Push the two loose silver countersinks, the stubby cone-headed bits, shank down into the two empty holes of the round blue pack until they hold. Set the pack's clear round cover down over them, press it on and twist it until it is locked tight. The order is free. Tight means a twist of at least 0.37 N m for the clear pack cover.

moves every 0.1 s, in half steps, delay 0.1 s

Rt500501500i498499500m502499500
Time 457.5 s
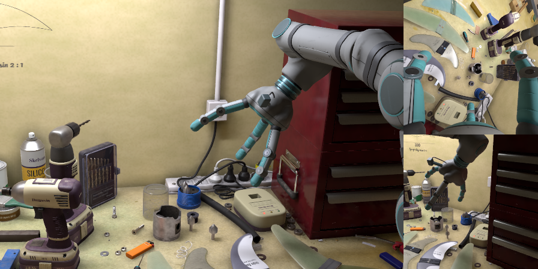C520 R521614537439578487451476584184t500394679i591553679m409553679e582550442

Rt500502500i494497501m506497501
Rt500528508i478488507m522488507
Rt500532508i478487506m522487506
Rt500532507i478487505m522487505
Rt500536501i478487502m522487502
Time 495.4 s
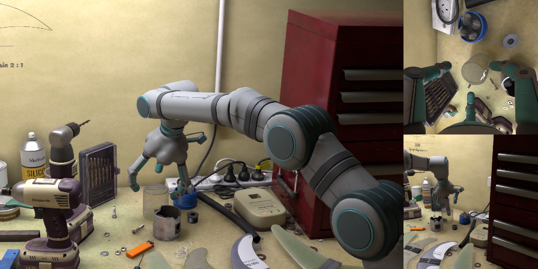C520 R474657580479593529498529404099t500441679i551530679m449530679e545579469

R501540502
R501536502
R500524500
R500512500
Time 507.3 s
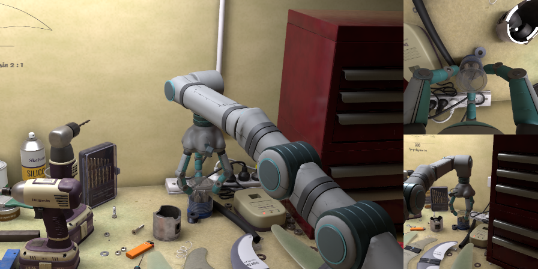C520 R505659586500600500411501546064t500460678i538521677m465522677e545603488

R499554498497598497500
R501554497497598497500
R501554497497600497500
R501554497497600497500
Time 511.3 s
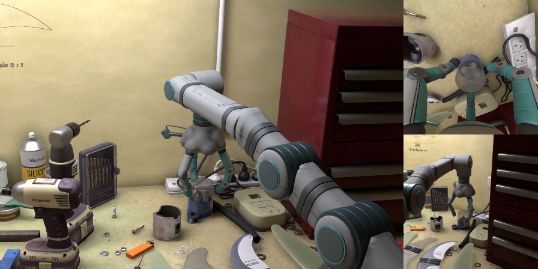C520 R505659587500600500558500581084t500448679i545526679m456526679e545603488

R499502498500406500500
R500498500500406500500
R500498500500406500500
R502502499500406500500
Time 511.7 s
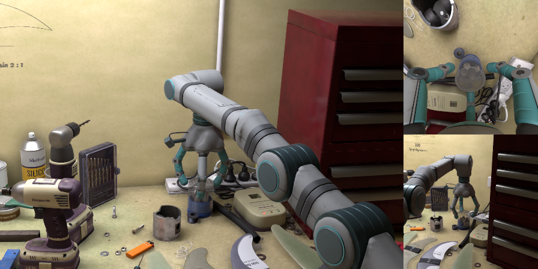C520 R504659587500600500489500599084t500448679i545526679m456526679e545604489

R500496500500406500500
R500502500500406500500
R499502498500406500500
R500496500500406500500
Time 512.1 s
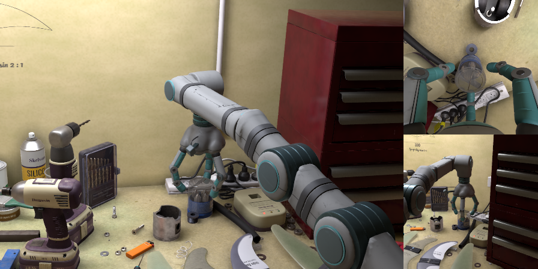C520 R504659587500600500426500567084t500448679i545526679m456526679e545604489

R500500500500406500500
R502500499500406500500
R500498500500406500500
R500502500500406500500
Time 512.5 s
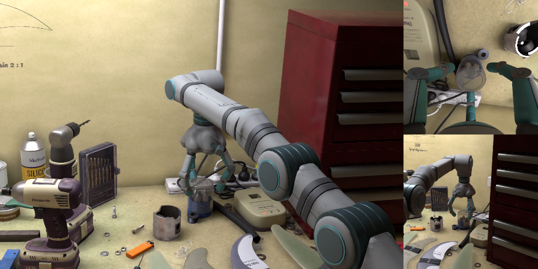C520 R504659587500600500400500502084t500448679i545526679m456526679e545604489

R499500498500406500500
R500496500502406499500
R500500500502408499500
R500500500500424500500
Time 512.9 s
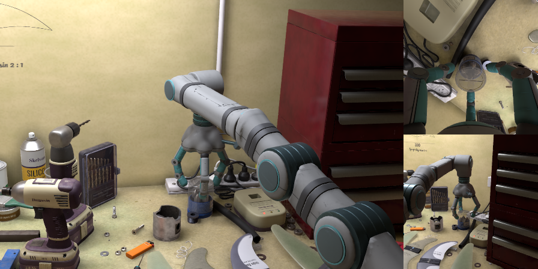C520 R504659587500600500424500435084t500448679i545526679m456526679e545604489

R500500500500444500500
R500498500500468500500
R500498500
hold
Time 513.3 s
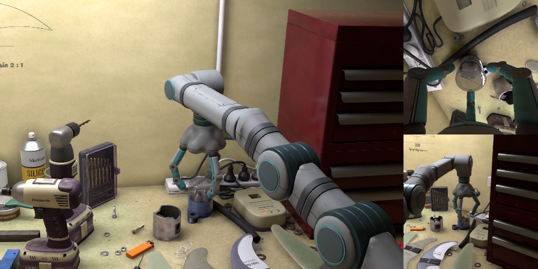C520 R504659587500600500452500412084t500448679i545526679m456526679e545604489

hold
Rt500510500i492495500m508495500
Rt500513500i490494500m510494500
Rt500512500i490494500m510494500
Rt500506498i493496498m507496498
